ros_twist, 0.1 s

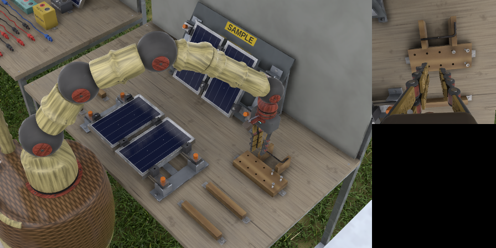R 663 -323 145, -1 2 -100, -4 -100 -2, 22. Base. Camera -280 -1014 1475, 45 52 -73, 75 -66 0

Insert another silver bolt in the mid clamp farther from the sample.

twist: {linear: {x: 0.055, y: -0.154, z: -0.134}, angular: {x: -0.08, y: 0.02, z: 0.11}}
gripper: {position: 0.022}
cmd_vel: {linear: {x: 0.000, y: 0.000}, angular: {z: 0.00}}
